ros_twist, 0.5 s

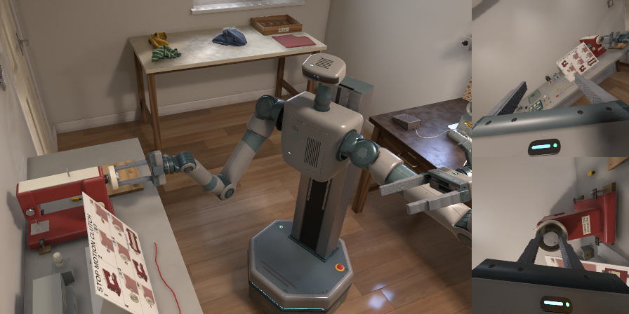R 761 -383 207, 92 -39 1, 15 34 -93, 49. L 488 509 513, 81 -55 -22, -59 -70 -40, 128. Base. Camera 1283 722 1149, -58 -56 -59, -71 71 3

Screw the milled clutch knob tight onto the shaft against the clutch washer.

right_twist: {linear: {x: 0.000, y: 0.001, z: 0.000}, angular: {x: -1.90, y: 0.78, z: -0.03}}
right_gripper: {position: 0.049}
left_twist: {linear: {x: 0.000, y: 0.000, z: 0.000}, angular: {x: 0.00, y: 0.00, z: 0.00}}
left_gripper: {position: 0.128}
cmd_vel: {linear: {x: 0.000, y: 0.000}, angular: {z: 0.000}}
